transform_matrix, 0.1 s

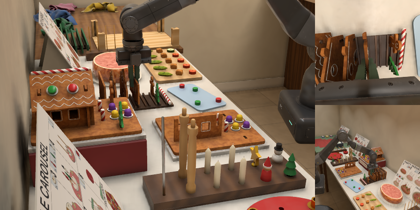R 682 -51 80, 0 0 -100, -96 -29 0, 6. Base. Camera 562 1266 580, 3 -91 -40, -100 -3 0
matrix: 0.288 -0.958 0.001 0.682 -0.958 -0.288 -0.003 -0.051 0.003 0.000 -1.000 0.080; gripper: 0.006
base: 0.000 0.000 0.000

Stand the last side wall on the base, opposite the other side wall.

matrix: 0.419 -0.908 0.000 0.666 -0.908 -0.419 -0.003 -0.035 0.003 0.001 -1.000 0.099; gripper: 0.007
